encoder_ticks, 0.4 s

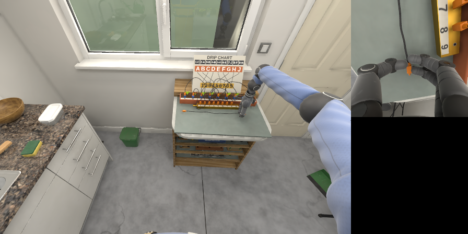R joints 70 33 -76 40 -78 -13 114, 955 -488 884, 0 1 -100, 94 -35 0, 3, tips 0 -16 158, 15 5 159, -15 15 160. Torso joints 895. Base. Camera 140 -6 1711, 68 2 -73, 2 -100 0
2840,2427,1185,2504,1162,1904,3340,3,0,-16,158,15,5,159,-15,15,160,895,0,0,2048

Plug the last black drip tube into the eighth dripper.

2796,2503,1236,2635,1209,1898,3418,0,0,-10,155,15,2,158,-15,9,158,895,0,0,2047
